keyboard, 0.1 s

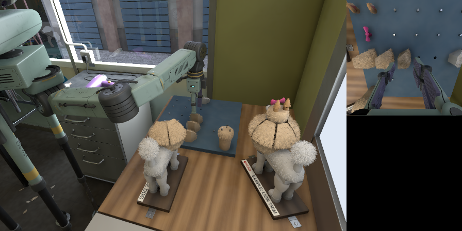R 63 525 806, 0 100 0, 31 0 95, 44. Base. Camera 631, -4 57 82, 100 7 0

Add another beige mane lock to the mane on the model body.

> f11
